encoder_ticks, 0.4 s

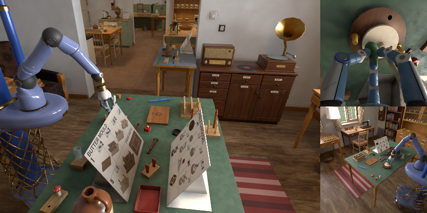R joints 6 38 33 119 -60 29 83, 485 144 104, 22 -2 -98, 96 -17 22, 14, tips 0 -15 146, 13 8 147, -13 8 146. Torso joints 575. Base. Camera 939 -1002 801, -8 87 -49, 99 10 1
2116,2481,2429,3401,1362,2380,2997,14,0,-15,146,13,8,147,-13,8,146,575,0,0,2048

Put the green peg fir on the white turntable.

2103,2490,2411,3401,1344,2367,3015,0,0,-5,141,-1,0,139,-1,1,140,575,0,0,2048
